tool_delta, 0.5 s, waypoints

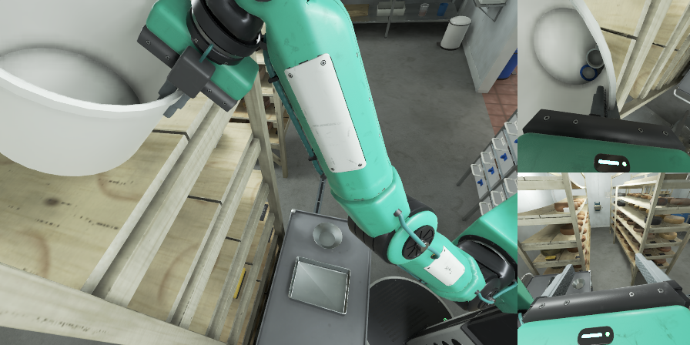R 813 526 615, -90 19 39, 37 -16 92, 110. L -148 186 275, -74 65 14, 64 76 -14, 3. Camera 2190, -11 78 62, 99 14 0

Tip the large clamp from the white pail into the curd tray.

R500500500500500500500 L544550430510527519497
